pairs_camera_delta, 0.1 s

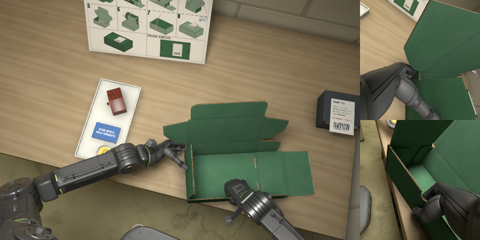R 157 244 1177, 0 51 86, -36 -80 47, 0, tips 15 31 103, 16 41 103, 3 38 102, -10 37 100, -23 40 91. L 22 110 1163, 92 37 17, -7 55 -83, 81, tips 14 18 100, 18 -89 104, 4 -92 105, -11 -96 101, -24 -88 85. Base. Camera 2043, 0 -32 -95

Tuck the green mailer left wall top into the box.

R: position x=+0 y=+4 z=+8 rotation rx=-0.2 ry=+0.0 rz=+0.0 thumb thumb_x=+2 thumb_y=+30 thumb_z=-17 index index_x=+0 index_y=-14 index_z=-7 middle middle_x=+1 middle_y=-4 middle_z=-2 ring ring_x=+0 ring_y=+0 ring_z=+0 little little_x=+1 little_y=+0 little_z=+0 | L: position x=+8 y=+1 z=+8 rotation rx=+5.1 ry=-3.6 rz=-8.5 grip=-4 thumb thumb_x=-1 thumb_y=-15 thumb_z=+5 index index_x=-1 index_y=+7 index_z=+2 middle middle_x=+0 middle_y=+5 middle_z=+1 ring ring_x=+0 ring_y=+5 ring_z=+1 little little_x=+0 little_y=+5 little_z=+3 | base forward=+0 left=+0 turn_left=+0.0
